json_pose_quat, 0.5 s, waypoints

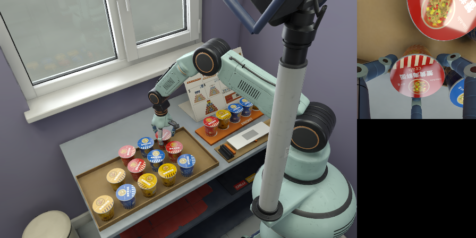R 557 213 70, 1 0 -100, 23 97 0, 70, tips 0 -42 146, 38 22 146, -38 22 146. Base. Camera -333 659 1014, 65 -39 -65, -55 -84 -4
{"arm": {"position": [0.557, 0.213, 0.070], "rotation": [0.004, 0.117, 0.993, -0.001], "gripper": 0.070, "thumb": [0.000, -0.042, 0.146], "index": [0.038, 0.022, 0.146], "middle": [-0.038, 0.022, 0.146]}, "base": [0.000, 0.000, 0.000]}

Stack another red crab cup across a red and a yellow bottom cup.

{"arm": {"position": [0.553, 0.196, 0.113], "rotation": [0.004, 0.126, 0.992, -0.001], "gripper": 0.054, "thumb": [0.000, -0.032, 0.145], "index": [0.025, 0.014, 0.144], "middle": [-0.025, 0.014, 0.144]}}
